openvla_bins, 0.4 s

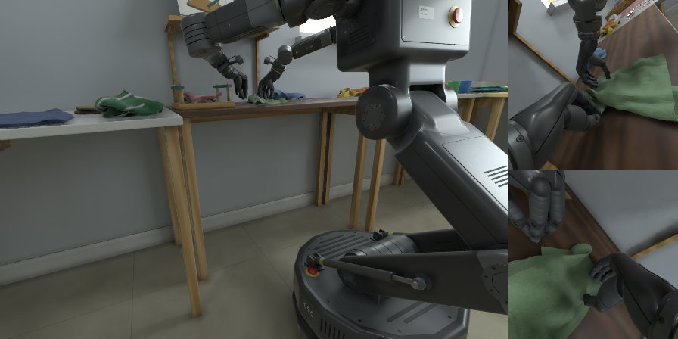R 61 -353 1212, 3 95 32, -70 -20 68, 38, tips 15 20 124, 21 72 125, 4 73 125, -13 74 122, -27 75 110. L -49 -343 1118, 18 83 52, -55 53 -65, 0, tips 15 -41 124, 21 -51 126, 4 -51 125, -12 -51 122, -28 -53 109. Base. Camera 848, -3 -95 -32

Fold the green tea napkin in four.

128 125 127 128 128 128 99 128 128 128 128 129 129 128 128 128 128 128 128 128 128 128 128 128 128 128 128 128 0 128 128 128 128 128 128 128 128 128 128 128 128 128 128 128 128 128 128
